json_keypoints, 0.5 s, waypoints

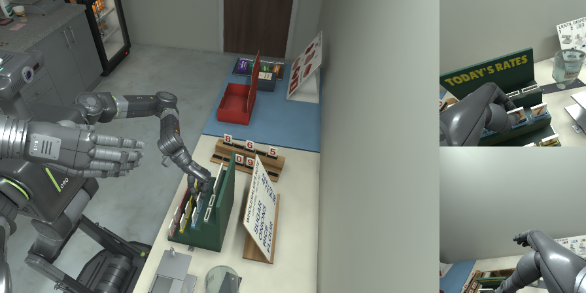R 409 -154 730, 20 78 -60, 97 -23 3, 96, tips 15 -12 123, 21 106 124, 4 106 125, -13 107 122, -28 104 102. L 450 126 197, 8 -39 -92, -99 -10 -5, 0, tips 15 -37 124, 16 -53 126, 7 -45 64, -10 -41 57, -22 -41 52. Base. Camera 710 -496 1106, -20 69 -70, 96 27 -1
{"right": {"points": [385.8, -246.8, 801.7, 353.0, -140.5, 728.3, 465.9, -166.9, 731.3], "thumb": [14.9, -12.0, 123.1], "index": [21.1, 105.6, 124.2], "middle": [3.9, 106.3, 125.3], "ring": [-12.5, 106.7, 121.6], "little": [-28.1, 104.4, 102.2]}, "left": {"points": [439.9, 172.9, 307.6, 439.8, 125.4, 196.9, 459.7, 127.5, 197.9], "thumb": [15.1, -37.4, 124.2], "index": [16.4, -52.9, 125.7], "middle": [6.5, -44.7, 64.4], "ring": [-10.3, -41.3, 57.4], "little": [-21.7, -41.1, 52.2]}, "base": [0.0, 0.0, 0.000]}

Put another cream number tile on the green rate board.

{"right": {"points": [385.7, -246.6, 801.8, 353.0, -140.4, 728.2, 465.9, -166.8, 731.4]}, "left": {"points": [440.0, 172.9, 293.7, 439.9, 125.4, 183.1, 459.8, 127.5, 184.0], "thumb": [16.1, -44.7, 122.0], "index": [17.4, -44.8, 122.9], "middle": [6.5, -44.8, 64.4], "ring": [-10.5, -41.4, 57.3], "little": [-21.1, -40.2, 52.7]}}
